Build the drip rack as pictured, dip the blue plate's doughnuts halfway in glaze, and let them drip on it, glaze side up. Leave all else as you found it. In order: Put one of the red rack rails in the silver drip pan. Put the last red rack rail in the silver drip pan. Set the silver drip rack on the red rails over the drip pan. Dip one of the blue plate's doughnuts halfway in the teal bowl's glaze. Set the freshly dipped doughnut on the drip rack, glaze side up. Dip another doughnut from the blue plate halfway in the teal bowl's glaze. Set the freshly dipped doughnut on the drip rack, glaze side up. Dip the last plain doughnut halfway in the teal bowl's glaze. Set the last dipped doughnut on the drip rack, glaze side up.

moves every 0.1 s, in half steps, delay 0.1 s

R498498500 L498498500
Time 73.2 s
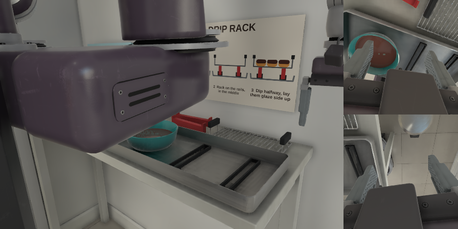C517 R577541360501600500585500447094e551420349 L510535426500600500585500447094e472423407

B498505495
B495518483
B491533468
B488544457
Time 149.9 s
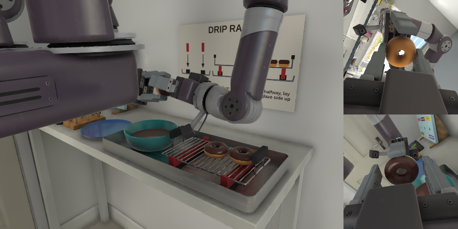C517 R493526407432492573564542564076e541463369 L495526404575488434520410539049e445465436

L500498498
R501498496 L501498496
R501498496500500500497 L501498496
hold
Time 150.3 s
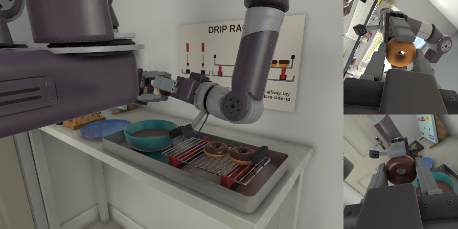C517 R493526407432492573564542564048e541463368 L495526403575488434520410539049e445465436

hold
hold
L498498500500500500521
hold
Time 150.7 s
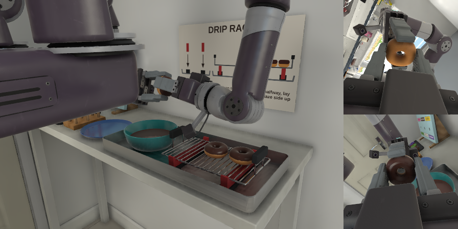C517 R494526407432492573564542564048e541463368 L495526403575488434520410539058e445465436

R498500500500500498503
hold
R498498498500500500497 L496498501
R501498494 L493498505
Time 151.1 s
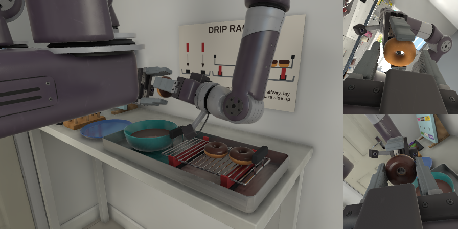C517 R494526407432492573564542564049e541463368 L495525404575488434520410539070e445465436

R504502491498500498500 L486498509
R508506489493500493500 L477496516
R511512488489500486500 L469494524
R511518486483500480500 L464492530
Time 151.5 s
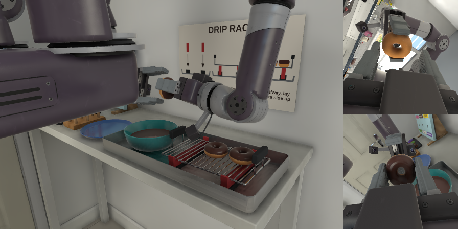C517 R496527405432498573566541562048e542461365 L491525407575488435520410539070e441465439

R509522485478500475503 L462492529
R509524485475498473500 L466492528
R509526485473498470497 L473494521
R511526486473500470500 L481496515
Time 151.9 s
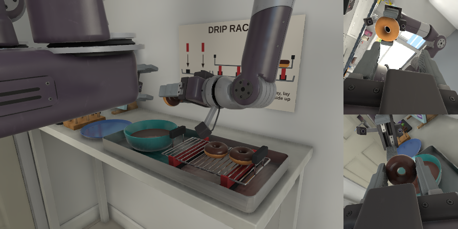C517 R498533402434523571574538556048e542451362 L484524413575488435520410539070e435464444

R513526484473500470500 L489498506
R513526484473498470500 L496498501
R513526484473498470500
R513526484473500470500
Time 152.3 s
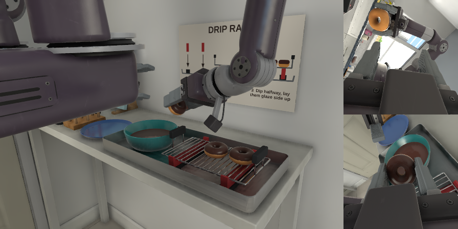C517 R501539399441549564581532550048e537441362 L483524414575488434520410539070e434464444

R514524482473500470503
R514524482473500470500
R514524482475500471497
R514522482475498471500
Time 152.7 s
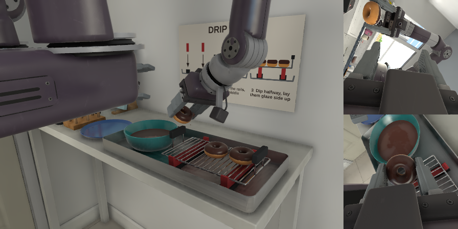C517 R504544396454571553587523544051e532434365 L483524414575488434520410539070e434464444

R516522483473498470500
R513524484473500470500
R511524486473500470500
R508524489473500470500
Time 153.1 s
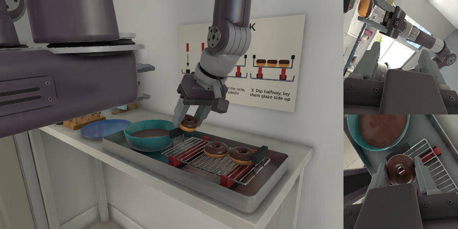C517 R507549393471588538590512541048e524429370 L483524414575488434520410539070e434464444

R508524491475500471500
R505522493478500475500
R503516493481500480500
R501510494486500487500
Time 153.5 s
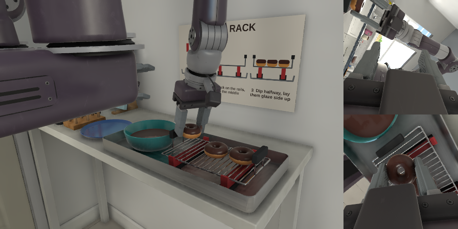C517 R509554392488596523592502540048e515429376 L483524414575488434520410539070e434464444

R501504496493500493500
hold
hold
hold
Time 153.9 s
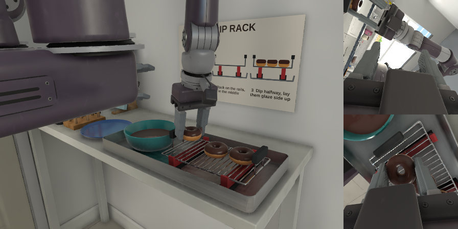C517 R509555391491597520592500540048e512429377 L483524414575488434520410539070e434464444

hold
hold
hold
R500498498
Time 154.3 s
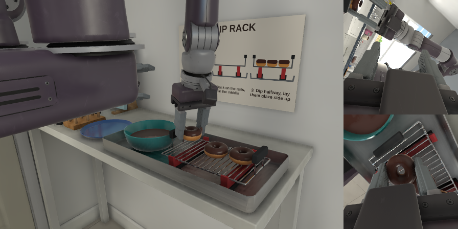C517 R509555391491597520592500540048e513429377 L483524414575488434520410539070e434464444

hold
hold
hold
R498504498
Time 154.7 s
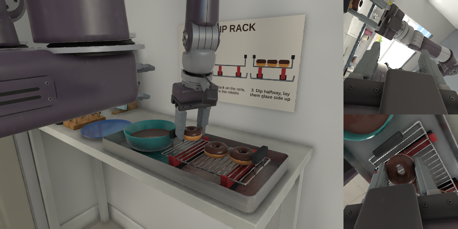C517 R509555391491597520592500540048e513429377 L483524414575488434520410539070e434464444

R498508500
R498514500
R500518500
R498522500
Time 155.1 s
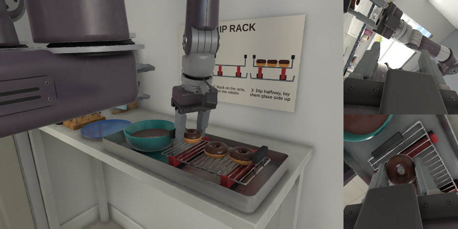C517 R509558391491597520592500540048e513432378 L483524414575488434520410539070e434464444

R498520498
R498516498
R500512498
R500510500
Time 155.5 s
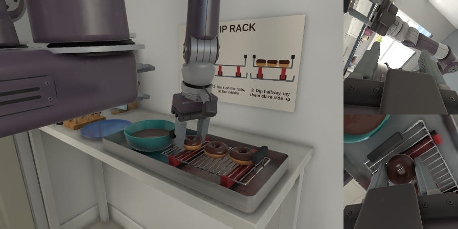C517 R509562392491597520592500540048e514436379 L483524414575488434520410539070e434464444

R498506500
hold
hold
hold
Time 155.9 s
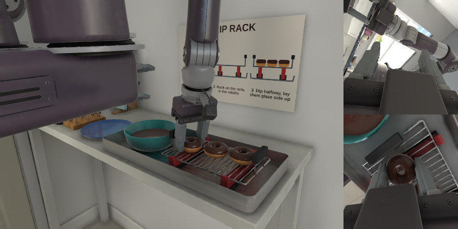C517 R509563392491597520592500540048e514437379 L483524414575488434520410539070e434464444

hold
hold
hold
R500498498500500498520
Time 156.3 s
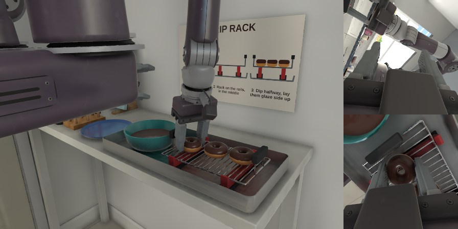C517 R509563392491597520592500540048e514437379 L483524414575488434520410539070e434464444

hold
R498498498500500500500
hold
hold
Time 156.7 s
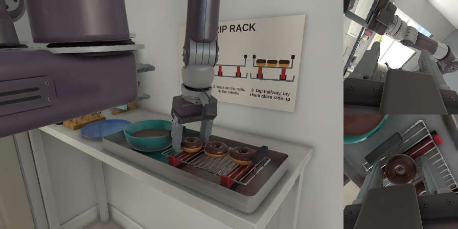C517 R509563392491597520592500540068e514437379 L483524414575488434520410539070e434464444

R500496498
R501490496
R501478494
R499468494
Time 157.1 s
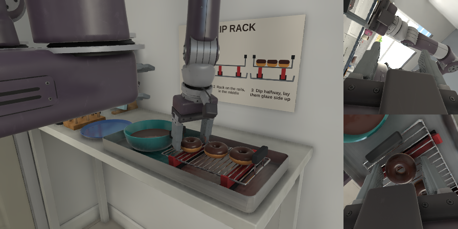C517 R509560391491597520592500540068e514435378 L483524414575488434520410539070e434464444

R499458494
R501450494
R501448496
R498452498
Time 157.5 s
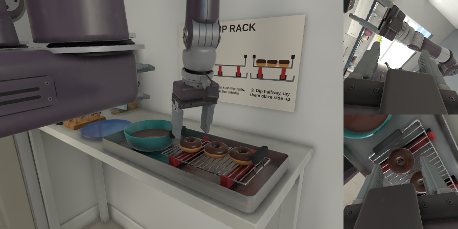C517 R510551390491597521592500540068e512425374 L483524414575488434520410539070e434464444

R498464498
R498476498
R498488498
hold
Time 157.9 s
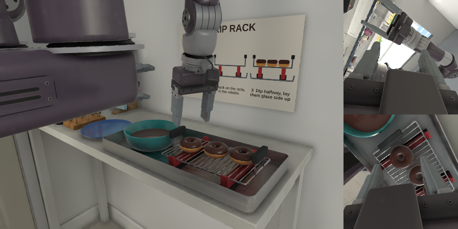C517 R510545390491598520592500540068e510420372 L483524414575488434520410539070e434464444

hold
hold
hold
hold
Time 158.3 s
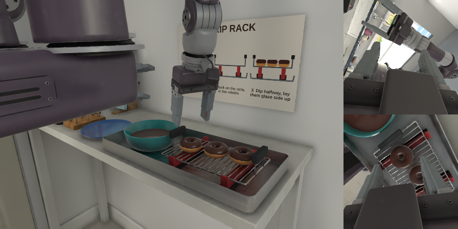C517 R510545390491598520592500540068e510420372 L483524414575488434520410539070e434464444

hold
hold
hold
hold
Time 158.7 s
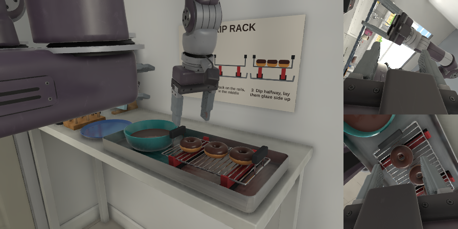C517 R510545390491598520592500540068e510420372 L483524414575488434520410539070e434464444

hold
hold
hold
hold
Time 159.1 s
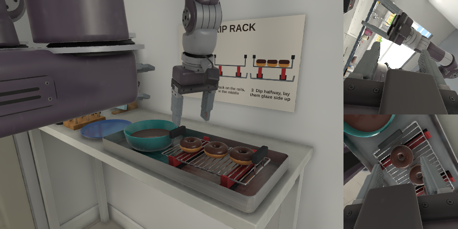C517 R510545390491597520592500540068e510420372 L483524414575488434520410539070e434464444

hold
hold
hold
hold
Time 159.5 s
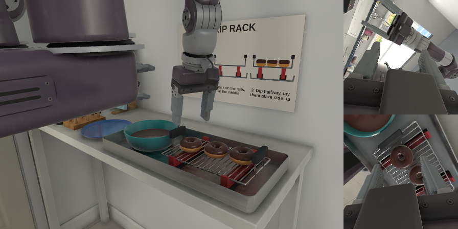C517 R510545390491597520592500540068e510420372 L483524414575488434520410539070e434464444

done
